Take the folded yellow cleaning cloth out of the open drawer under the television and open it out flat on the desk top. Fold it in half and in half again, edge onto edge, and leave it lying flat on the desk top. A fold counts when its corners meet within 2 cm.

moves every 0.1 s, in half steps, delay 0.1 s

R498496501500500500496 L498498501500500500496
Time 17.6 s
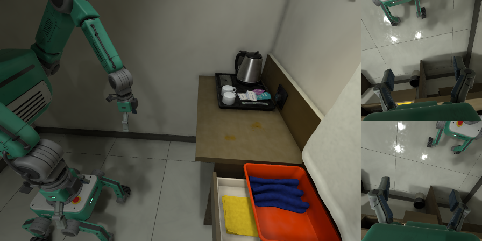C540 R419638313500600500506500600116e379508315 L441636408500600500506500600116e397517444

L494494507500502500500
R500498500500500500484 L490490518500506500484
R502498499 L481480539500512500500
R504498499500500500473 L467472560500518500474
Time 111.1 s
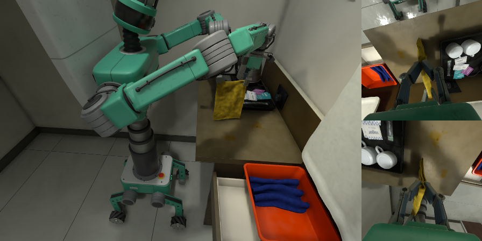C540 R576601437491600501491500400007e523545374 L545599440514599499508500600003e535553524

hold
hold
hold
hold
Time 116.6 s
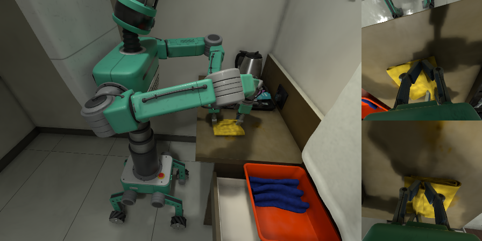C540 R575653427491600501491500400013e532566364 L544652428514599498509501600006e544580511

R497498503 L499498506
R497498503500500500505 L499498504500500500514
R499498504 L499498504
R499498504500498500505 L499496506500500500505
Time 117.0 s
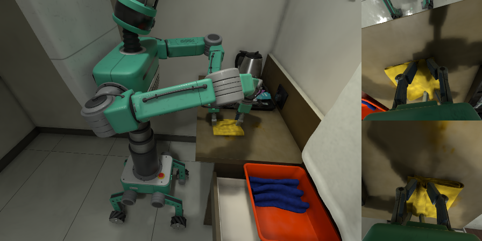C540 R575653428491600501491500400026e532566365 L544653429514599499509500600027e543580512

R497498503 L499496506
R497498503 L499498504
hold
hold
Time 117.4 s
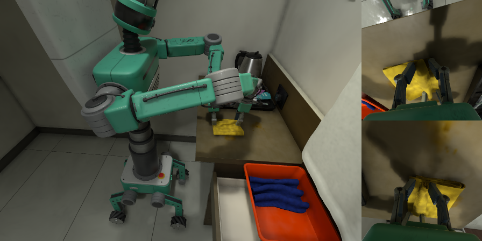C540 R575652430491600500492500400031e532567367 L544653431514599498509500600032e543580513

R498498500 L498498500
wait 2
L498494500
R498496500498502500500 L498490500
R498492500496502499500 L499486498
R499490498494500501500 L499484498502500499495
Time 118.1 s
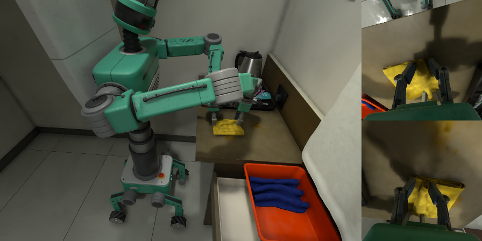C540 R575652430491600500492499400031e531567367 L544652431514599499509500600032e543579514

R499492496494500501500 L499486496
R499494496494500501490 L497490493500498500489
R499494494 L498492491
R497494493496500499484 L496494489500500500483
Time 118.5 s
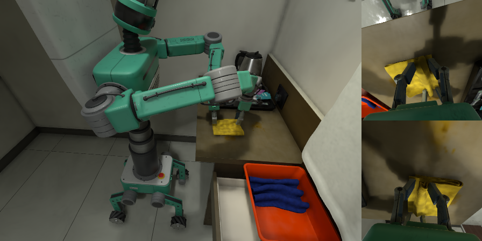C540 R575651430491599495491495401031e531566370 L544650431514599499508500600031e543578513

R496494491496500499500 L496496489
R496496493 L498496491
hold
L499498498
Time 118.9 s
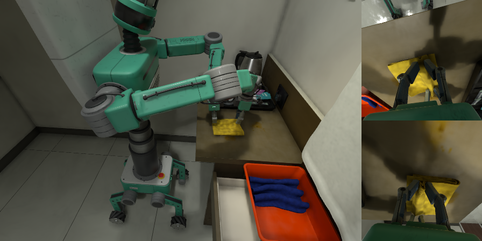C540 R575651429491599493491492401015e531565370 L544649429514599499508500600014e543577511

R499498498
L496500499
R499502498 L497504497
R497504497 L499506498
R497504497 L499508498
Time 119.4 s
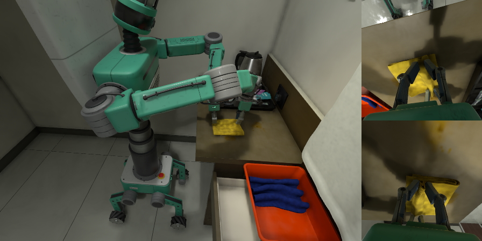C540 R575651428491599493491492401015e531566370 L544650429514599499508500600014e543577511

R497504497 L499508498
R499504498 L499506498
R498502500 L499502498
L498500500
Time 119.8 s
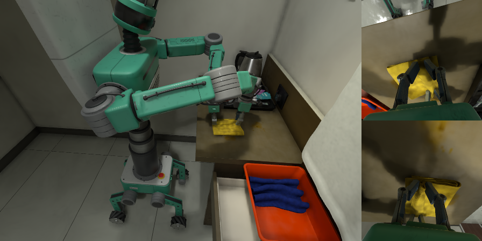C540 R575653428491599493491492401015e531566370 L544652428514599499508500600014e544578510

hold
R497500497
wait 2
L499500498
L499502498
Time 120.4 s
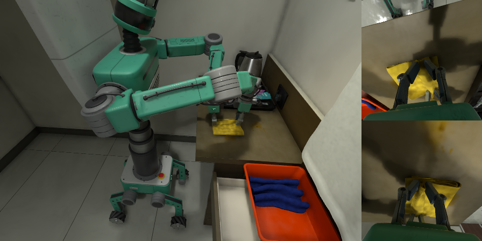C540 R575653428491599493491492401015e531567370 L544652428514599499508500600014e544579510

R496502499 L499502498
R496502499500500500504 L498502500500500500503
hold
R498500500500500500508 L500502502500500500507
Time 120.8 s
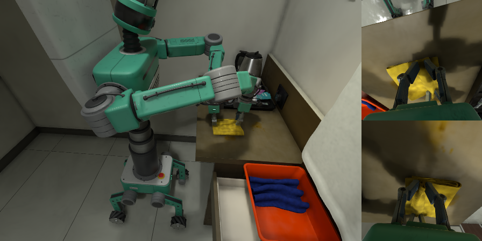C540 R575653428491599493491492401015e531567370 L544653428514599499508500600014e544579510

R498500501502500500500
R497500503502500500512 L500500502
R497500503502500500500 L500500502
R499500506502500500500 L499502504
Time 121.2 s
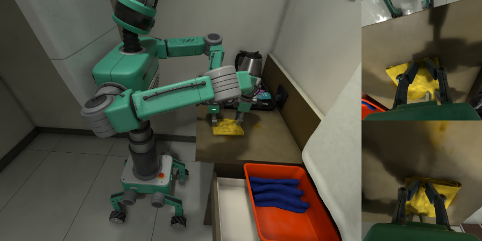C540 R575653429491599493491493401015e531567370 L544653429514599499508500600021e543579511

hold
R498500501502500500500
hold
hold
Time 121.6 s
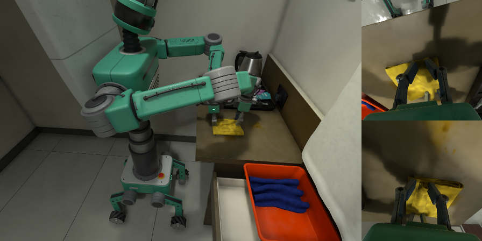C540 R575653430491599494491493401028e531567371 L544653429514599499508500600021e543579511

R498496500
hold
R499492498
R499490498
R499488498
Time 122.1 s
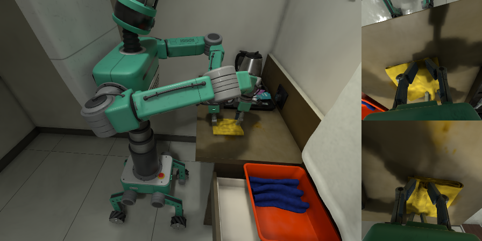C540 R575653430491599494491494401027e531567371 L544653429514599499508500600021e543579511

R497490497500498500494
R497492493
R498496491500500500486
R498496489
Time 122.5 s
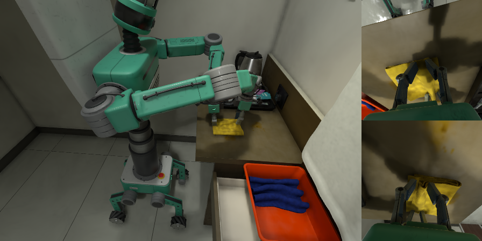C540 R575651429491599494492494400027e531566370 L544653429514599499508500600021e543579511

R496496491
R498496491
R497498493
R497498493
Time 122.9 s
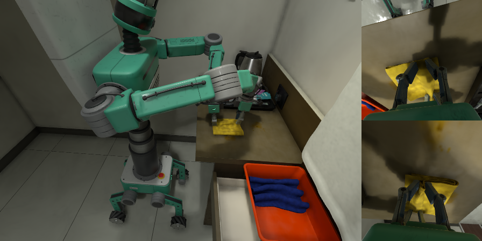C540 R575651428491599494492494401014e531565369 L544653429514599499508500600021e543579511

R497498495
R499500498
R499502498
R499504498
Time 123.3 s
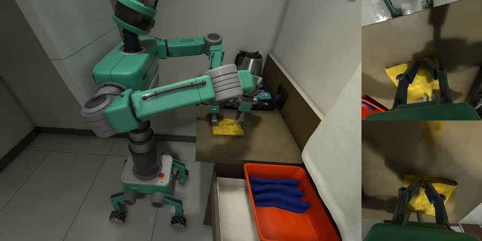C540 R575651427491599494492494401014e531565368 L544653429514599499508500600021e543579511

R497504497
R497504497
R499504498
R499504498
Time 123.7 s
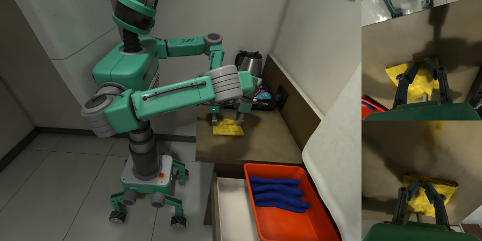C540 R575652427491599494492494401013e531566368 L544653429514599499508500600021e543579511

R499504498
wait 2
R499502498500500500504
R498502500
R498502500500500500508
R498502501
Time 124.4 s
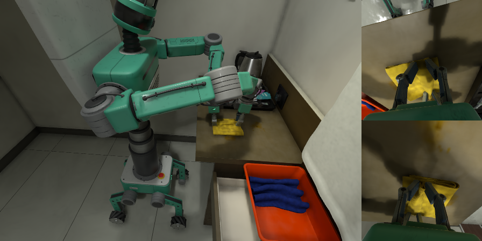C540 R575653427491599494492494401014e531566368 L544653429514599499508500600021e543579511

R497502503502500500512
R497500503
R500500502
R497502503
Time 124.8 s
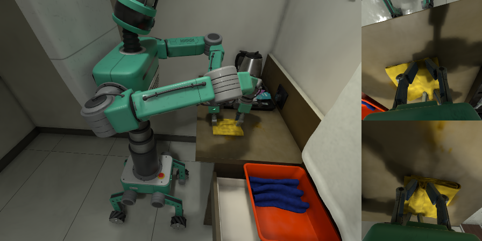C540 R575653427491599495492494401025e531566369 L544653429514599499508500600021e543579511

R497504503502500499500
R498502501
hold
hold
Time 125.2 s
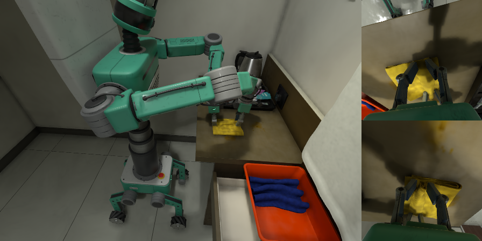C540 R575653428491600495492495400025e531566369 L544653429514599499508500600021e543579511

R498498500
R498496500502500500500
R498492500504500501500
R498488500504500501500
R499486498506500499500
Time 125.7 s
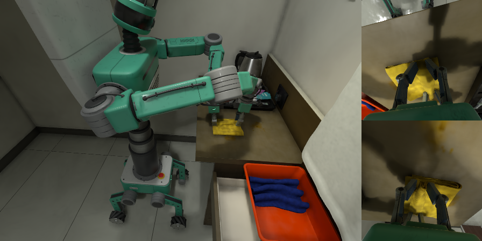C540 R575653428491600496492496400026e531566368 L544653429514599499508500600021e543579511

R497488493506500499500
R497490487506500499500
R496492481508500500500
R497494477510500500500
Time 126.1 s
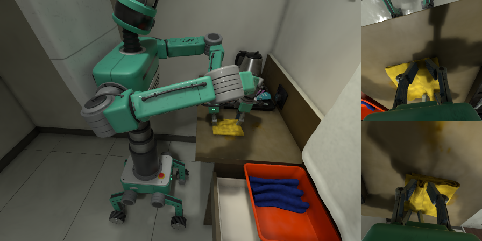C540 R575651427491600500492500400026e531564365 L544653429514599499508500600021e543579511

R495496476510500500500
R495500478513500499500
R496500481515500497500
R498502483515500497500
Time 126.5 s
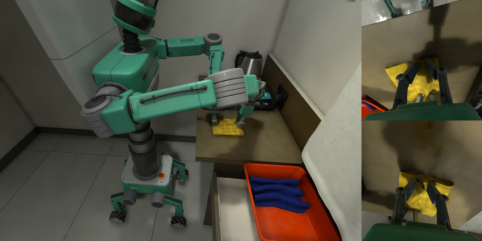C540 R575651422491599508492507401026e532563356 L544653429514599499508500600021e543579511

R499504487515500499500
R498504491513500499500
R497504495510500500500
R499506496508500500500
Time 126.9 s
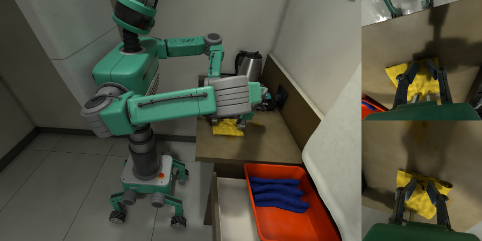C540 R575651420492598518492518402025e532563348 L544653429514599499508500600021e543579511

R499508498508500500500
R499508498506500499500
R498508500504500499500
hold
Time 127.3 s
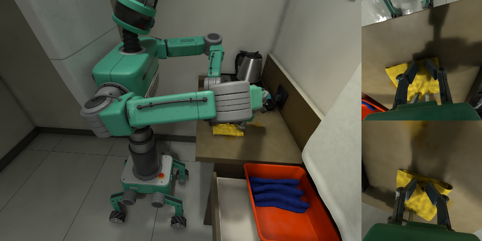C540 R575652419493597524492523403024e532565345 L544653429514599499508500600021e543579511

R498504501502500500500
hold
hold
R498500500
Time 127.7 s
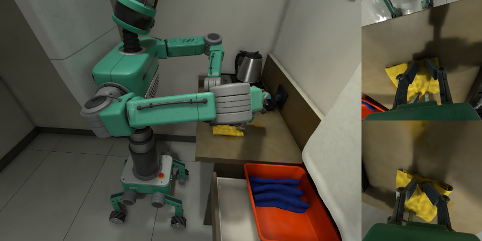C540 R575653419493597525492525403023e532565344 L544653429514599499508500600021e543579511

R498496501
R496492501
R496490501
R498488500
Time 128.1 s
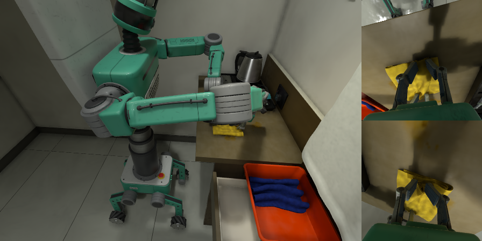C540 R574652420493597525492525403023e532565344 L544653429514599499508500600021e543579511

R499488498
R497490493
R497492487
R497494485498500500500
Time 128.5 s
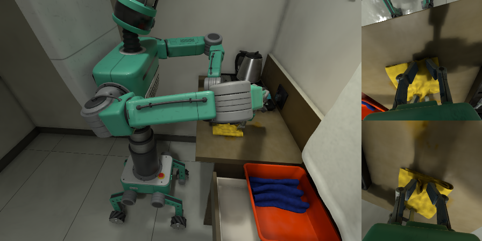C540 R574650419493597525492525403026e531563343 L544653429514599499508500600021e543579511

R497496485
R496498489
R498502491498500500500
R499506496496500501500
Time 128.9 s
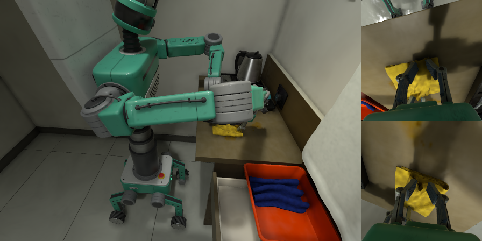C540 R574650416493597524492524403026e531562341 L544653429514599499508500600021e543579511

R499506498494500501500
R498506500494500501500
R498506500494500501500
R498506500492500500500
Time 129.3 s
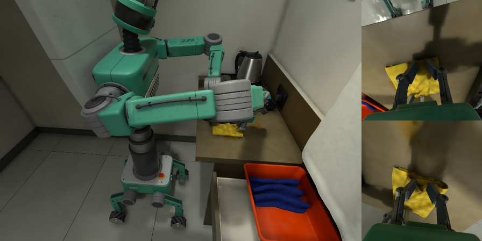C540 R574651416493598521492520402025e531562343 L544653429514599499508500600021e543579511

R498506500
R498506500496500499500
R498506500496500501500
hold
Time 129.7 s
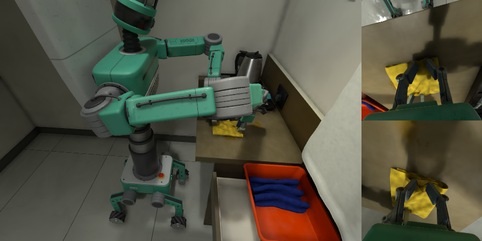C540 R574652416493598517492516402025e531562345 L544653429514599499508500600021e543579511

hold
hold
hold
R498502500504500499500e503516488
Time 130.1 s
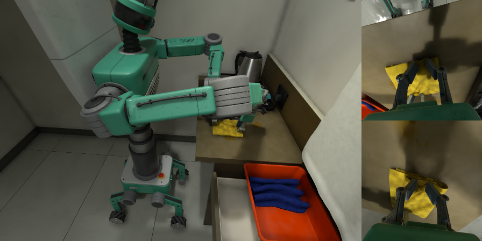C540 R574652416492599515492514401024e532562347 L544653429514599499508500600021e543579511

R498502500509498498500
R499502498515498497500
R498500500521500499500
R498500500523500497500
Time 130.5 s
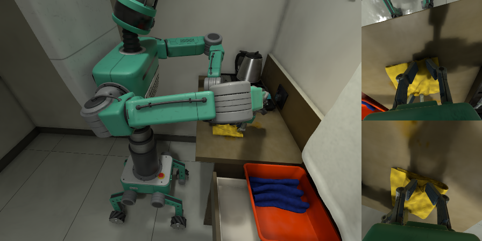C540 R574652416493597522493522403024e532564343 L544653429514599499508500600021e543579511

R498502500521500497507
R497500503
R499500506502500500516
R500502510496500501500
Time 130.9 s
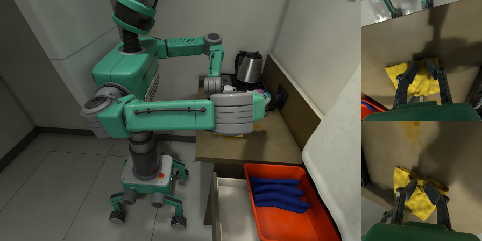C540 R574652416495594533493532406023e531566335 L544653429514599499508500600021e543579511

R500502510494500501500
R499502506494500501500
R499502506
hold
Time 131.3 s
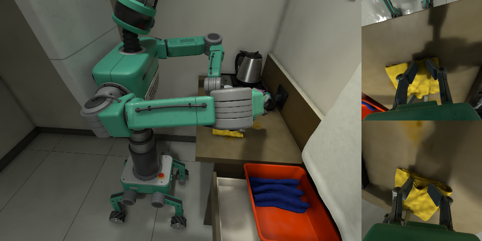C540 R574652417494596528493528404040e531565339 L544653429514599499508500600021e543579511

hold
R498500501
hold
R498500501500500500500
R498502501498500501500
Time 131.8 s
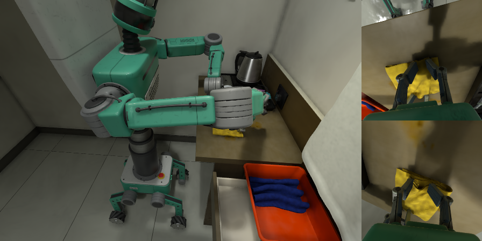C540 R574652417494596528493528404040e531565340 L544653429514599499508500600021e543579511

R497502503491500502500
R497502505483500502500
R497502505477500503500
R497504505477500503500
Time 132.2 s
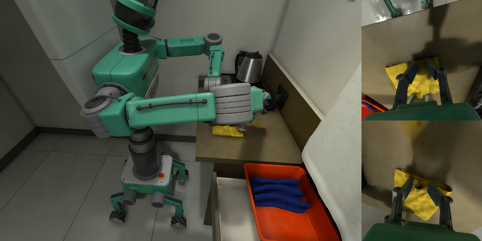C540 R574652418493597522492521403040e532564344 L544653429514599499508500600021e543579511

R497506505477500503500
R497506503479500501500
R497506503481500502500
R498504501485500501500
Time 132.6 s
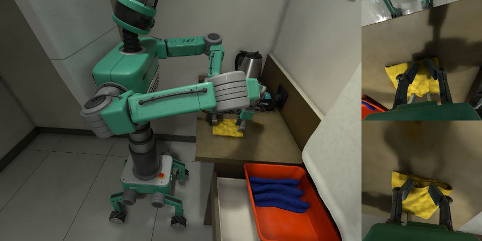C540 R574653419491599506492505400040e532563355 L544653429514599499508500600021e543579511

R498504501489500502500
R496504499494500501500
R496506499498500501504
hold
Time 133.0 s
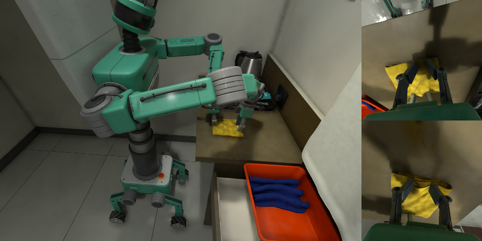C540 R574653419491600498492497400041e532563360 L544653429514599499508500600021e543579511

R496506499500500500500
hold
R498506501500500500507
R497504503
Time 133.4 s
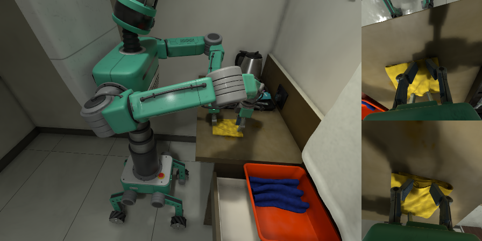C540 R574653419491600498492497400044e532563360 L544653429514599499508500600021e543579511

R497504503500500500503
R499504504
R499504504
R497504505
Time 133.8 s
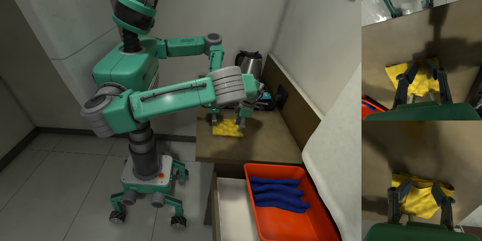C540 R574654420491600497492497400054e532563361 L544653429514599499508500600021e543579511

R497504503502500500500
hold
R498504501
hold
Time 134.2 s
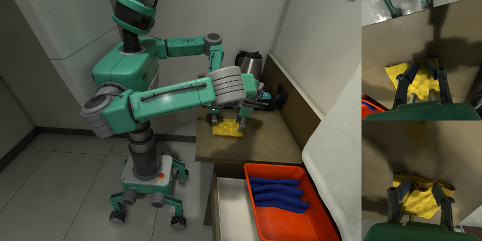C540 R575654420491600498492497400055e532564361 L544653429514599499508500600021e543579511

hold
hold
R498504501502500500503
hold
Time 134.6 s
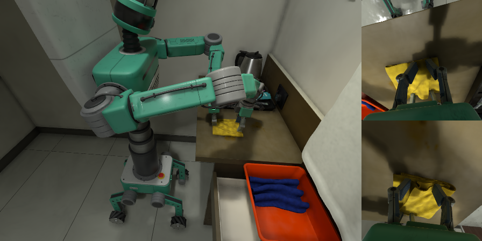C540 R575654421491600498492497400055e532564362 L544653429514599499508500600021e543579511

R497506503
R497506505
R497506505500498500510
R497506503
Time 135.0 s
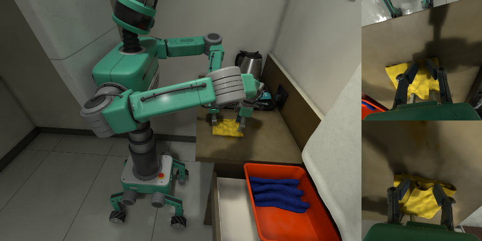C540 R575654421491600498491497400060e532564362 L544653429514599499508500600021e543579511

R498506501
R497506503502500499500
R497506503502500499506
R497506503
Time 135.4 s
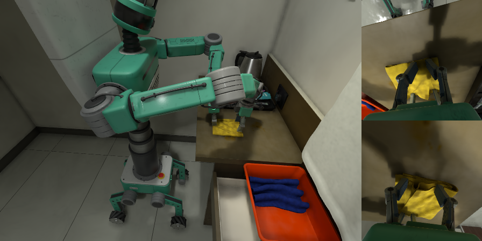C540 R575654422491600498492497400067e532564363 L544653429514599499508500600021e543579511

R498506501
R497506503
hold
R497506503
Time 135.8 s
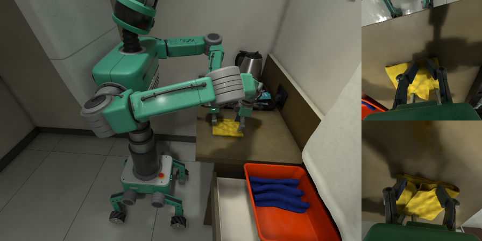C540 R575654423492600498492497400074e532564363 L544653429514599499508500600021e543579511

hold
hold
hold
R498506501506500501500
R498504501508500500500
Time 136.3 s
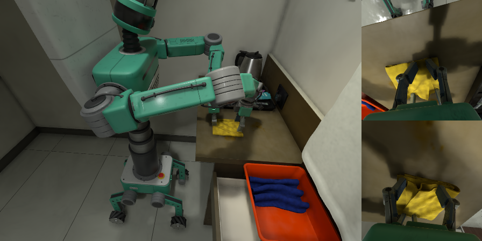C540 R575654423492600497492497400074e532564364 L544653429514599499508500600021e543579511

R498502501515498499500
R498500501518498500490
R498500500520500501500
R497500495518500500490e504516456
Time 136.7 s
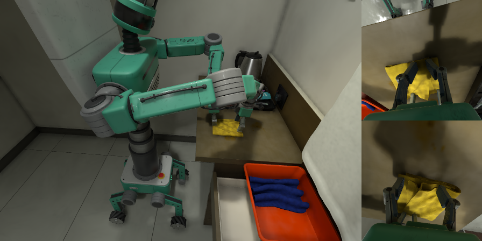C540 R575654423492600505492504400076e532564359 L544653429514599499508500600021e543579511

R496500491517500498500
R496500489515500499500
R496500489515500499484
R496500489515500499478
